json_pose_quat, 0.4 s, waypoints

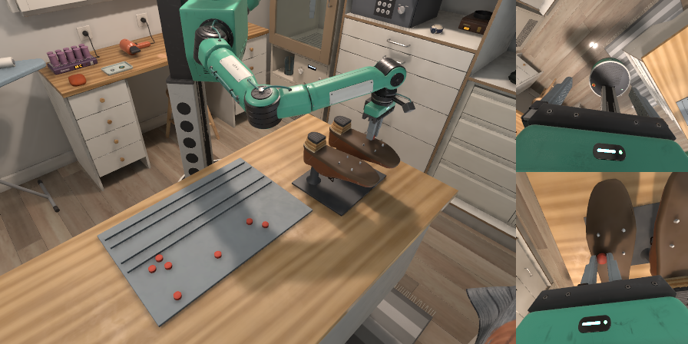R 634 -444 174, 0 1 -100, -63 -78 0, 19. L 416 184 371, 0 0 -100, 0 -100 0, 110. Base. Camera 376 -1391 797, -9 75 -65, 99 12 0
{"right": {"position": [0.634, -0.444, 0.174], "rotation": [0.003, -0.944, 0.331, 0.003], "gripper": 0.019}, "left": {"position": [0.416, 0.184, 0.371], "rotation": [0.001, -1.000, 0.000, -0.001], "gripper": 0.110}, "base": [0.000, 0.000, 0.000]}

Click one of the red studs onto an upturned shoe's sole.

{"right": {"position": [0.634, -0.443, 0.157], "rotation": [0.003, -0.944, 0.331, 0.002], "gripper": 0.009}, "left": {"position": [0.416, 0.185, 0.371]}}
